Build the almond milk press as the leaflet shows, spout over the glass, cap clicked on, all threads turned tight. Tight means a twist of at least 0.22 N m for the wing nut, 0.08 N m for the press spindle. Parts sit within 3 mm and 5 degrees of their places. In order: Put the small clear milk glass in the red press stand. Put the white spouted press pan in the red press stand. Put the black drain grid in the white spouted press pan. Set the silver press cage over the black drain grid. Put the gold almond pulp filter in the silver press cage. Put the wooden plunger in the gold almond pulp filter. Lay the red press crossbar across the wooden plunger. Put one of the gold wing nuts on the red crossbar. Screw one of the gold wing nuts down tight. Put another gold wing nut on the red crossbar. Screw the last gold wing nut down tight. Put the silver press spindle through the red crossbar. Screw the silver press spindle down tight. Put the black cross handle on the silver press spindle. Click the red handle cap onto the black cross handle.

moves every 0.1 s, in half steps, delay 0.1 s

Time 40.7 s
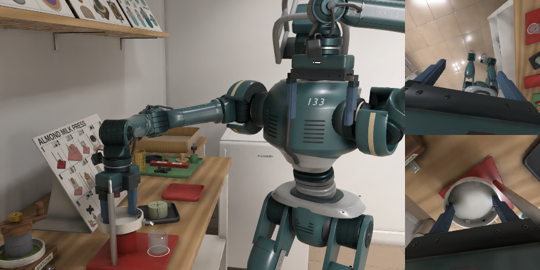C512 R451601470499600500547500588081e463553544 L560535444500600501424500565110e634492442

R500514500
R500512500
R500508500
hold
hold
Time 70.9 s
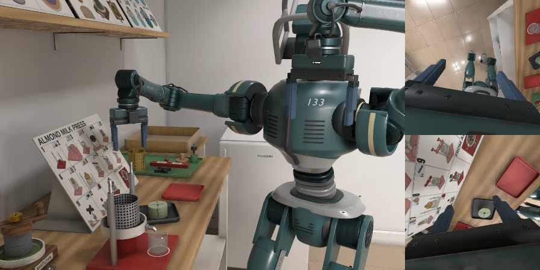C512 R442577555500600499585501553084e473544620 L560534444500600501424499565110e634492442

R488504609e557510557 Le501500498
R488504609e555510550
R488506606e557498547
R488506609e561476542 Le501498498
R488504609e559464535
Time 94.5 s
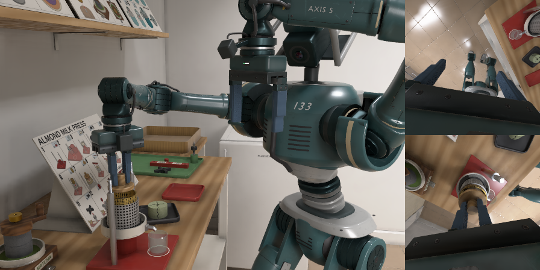C512 R451577470500600500580500559021e466535543 L526534432500600501447500585110e596492408

R501514498
R503514500
R502512501
hold
R500502500
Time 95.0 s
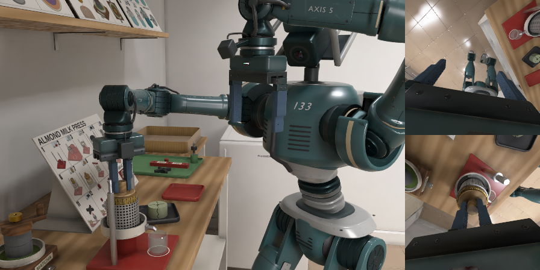C512 R452581470500600500580500559021e465537543 L526535432500600501447500585110e596492408

hold
hold
R501508498
R501516498
R501518498
R500514500
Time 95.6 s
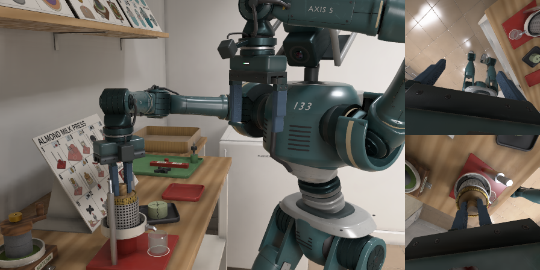C512 R452584470500600500580500559021e465538543 L526534432500600501447500585110e596492408

hold
hold
hold
R500500500500500500511
hold
hold
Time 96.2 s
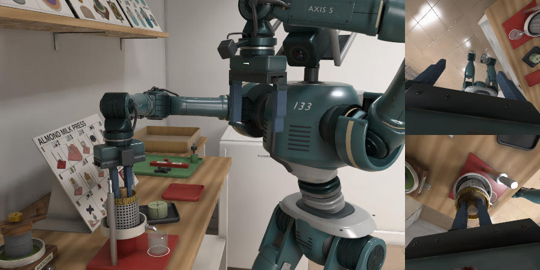C512 R452585470500600500580500559021e465539543 L526535432500600501447500585110e596492408

hold
R500492500
R500476500
R499450502
R500422506
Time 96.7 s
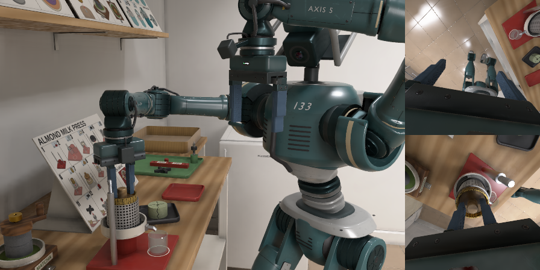C512 R452583470500600500580500559032e465538543 L526535432500600501447500585110e596492408

R503414515500502500500
R503422527e504454520
R503448539500510500512e500462534
R502478547500524500500e496478547
R501502559501532498500e496484563
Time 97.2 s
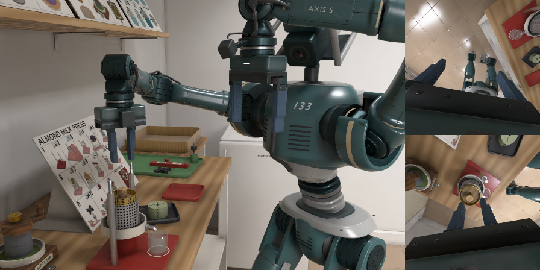C512 R452563476500600500583501556037e466527547 L526534432500600501447500585110e596492408

R503518576501534498500e495496583
R505524589500536500500e495508594
R507528593500536500500
R507530593501536498500
R505530595501536498500
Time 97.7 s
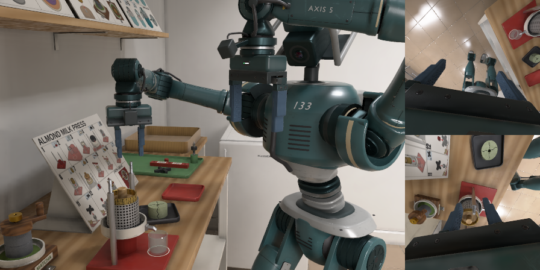C512 R453568497499600499596501526044e465527570 L526534432500600501447500585110e596492408

R504528593501536498500
R505530595501538498500
R504530593500536500500
R504528593500536500500
R505528595501536498500
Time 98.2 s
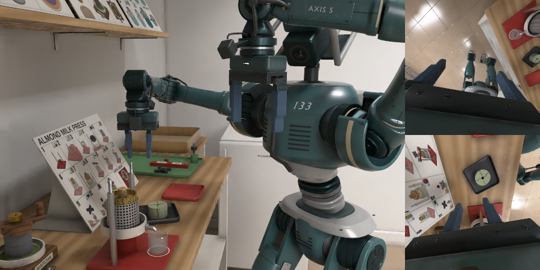C512 R455576523500600499600500491044e471534596 L526535432500600501447499585110e596492408

R507528593501536498500
R507530593503536500500
R505530595503536500500
R505528595500536500500
R505528595500536500500
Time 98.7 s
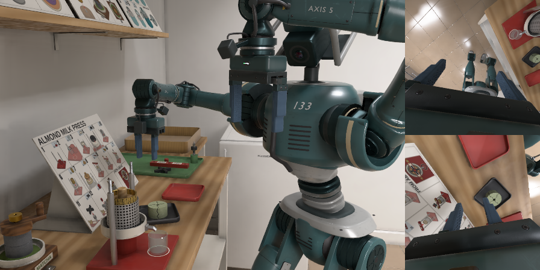C512 R457584550500600500590500457044e486541617 L526535432500600501447499585110e596492408

R505528595501538498500
R504530593501536498500
R504530593500536500500
R505528595500538500500e576520534
R507528596500538500500e570518526
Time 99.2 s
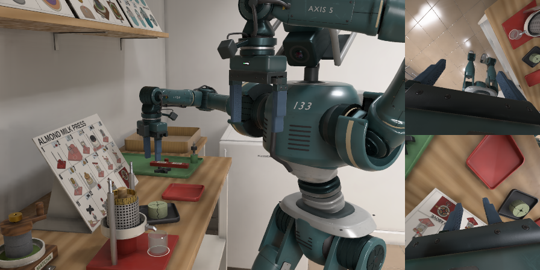C512 R458592576500600499570500429044e507546632 L526535432500600501447499585110e596492408

R504528593502536501500e567514521
R505528595502536501500e565512517
R505528592500536500500e558508513
R505530595501536498500e550508509
R504528593500536500500
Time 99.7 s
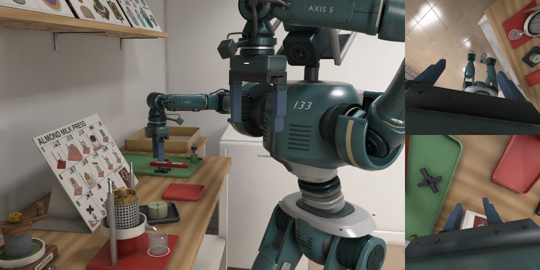C512 R460600602500600500540500408044e526550638 L526535432500600501447500585110e596492408

R505528592500536500500
R507528593500536500500
R505528595502536501500e526510501
R505530595502536501500
R505528592500536500500
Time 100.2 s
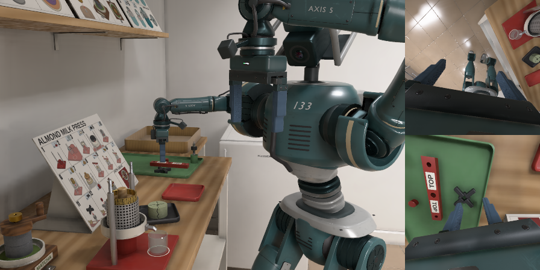C512 R462608628500600499506499400044e536552639 L526535432500600501447500585110e596492408

R506526590500536500500
R504522575502530501500e500504500
R502516552503520500500e496510499
R501508530501510498500e496506499
R499504510500504500500
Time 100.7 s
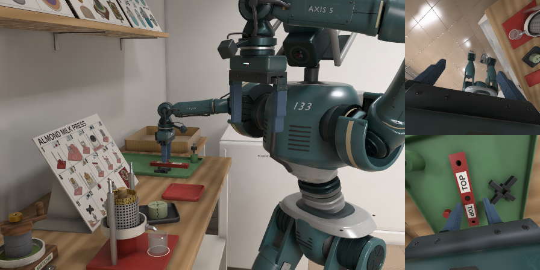C512 R464615650500600500477500403044e537553639 L526534432500600501447500585110e596492408

hold
hold
hold
R499510502
R499522502
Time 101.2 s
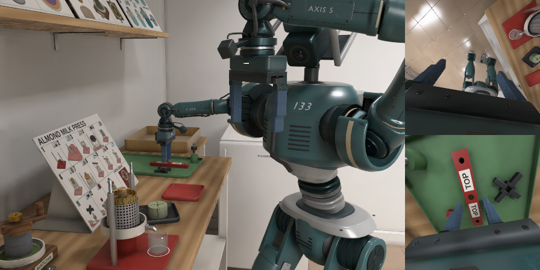C512 R463615651500600500475500403044e537554639 L526534432500600501447500585110e596492408

R497528500
R498526499
R500514500
hold
hold
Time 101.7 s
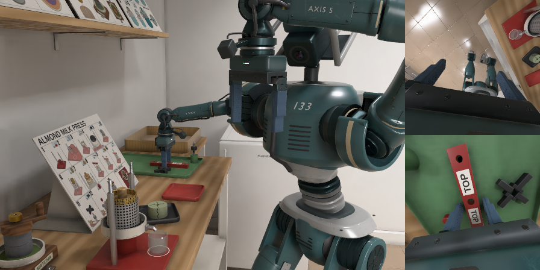C512 R463621651500600500475500403044e536554639 L526534432500600501447500585110e596492408

R500500500502500501476
hold
hold
hold
hold
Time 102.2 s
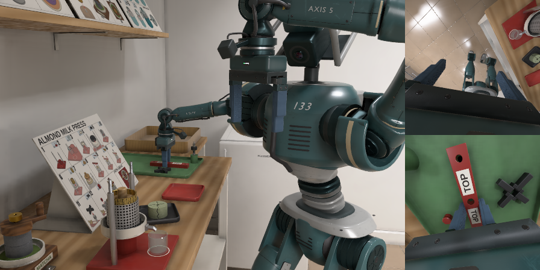C512 R463621651499600500476500403028e536554639 L526535432500600501447500585110e596492408

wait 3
R500486497
R499472489498496499500
R496458462498486499500
R493448435500478500500e503498500
R491450416500476500500
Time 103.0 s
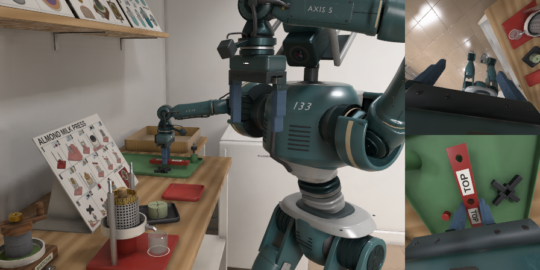C512 R463616648500600500480500402028e537553639 L526534432500600501447500585110e596492408

R490456404500478500500
R491462400500478500500
R488464397500476500500e470498498
R488464397498474499500e459500496
R488464397498472499500e454496495
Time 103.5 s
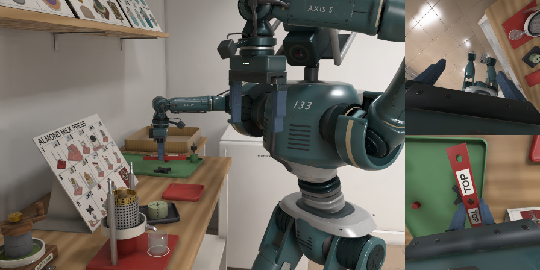C512 R460605622499600501502501400028e533551639 L526535432500600501447500585110e596492408

R490464399500472500500e447494491
R490464396500474500500
R488464397500474500500
R488464397498472499500
R490464399498472499500
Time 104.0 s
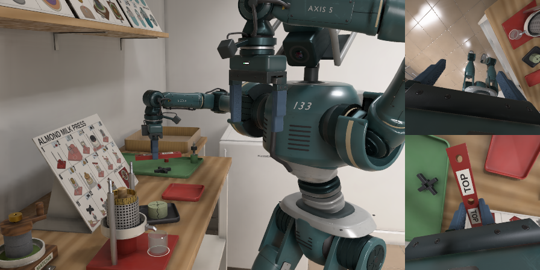C512 R457596593499600500528501404028e518549636 L526534432500600501447500585110e596492408

R490464399500474500500
R490464396500474500500
R490464399500474500500
R491464397500472500500
R488464397500472500500
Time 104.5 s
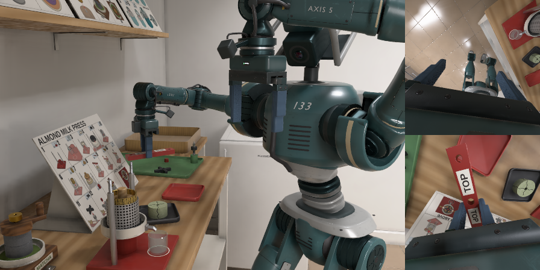C512 R454587565500600500552500414028e496544625 L526535432500600501447500585110e596492408

R490464399500474500500e428474430
R490462399500474500500e434470424
R490462399500474500500e440468419
R490464399498472499500
R490464399497474500500
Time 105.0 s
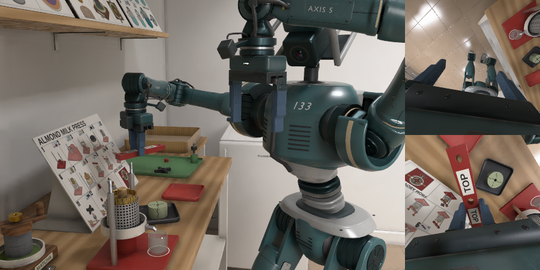C512 R450577537500600501572501430028e476537605 L526535432500600501447500585110e596492408

R490466399499476502500
R491466397500476500500
R490468396500476500500
R490472399499474502500
R490476396499472502500
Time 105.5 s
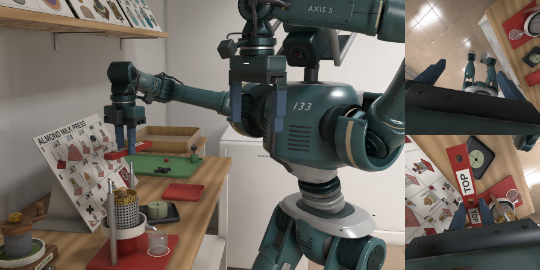C512 R447568508500600500587500450028e466530578 L526535432500600501447500585110e596492408

R488484397500472500500
R488492397500470500500
R488496397499472502500
R489498403499476502500
R491498428499482502500
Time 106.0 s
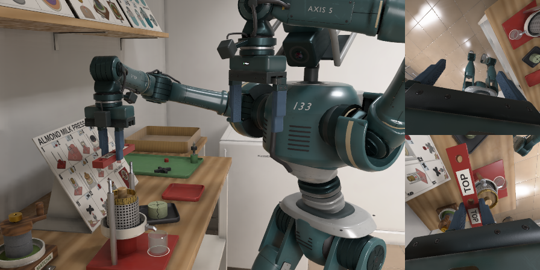C512 R444565479500600500597500476028e466527548 L526535432500600501447500585110e596492408

R495498454499488502500
R496498480499494502500
hold
hold
hold
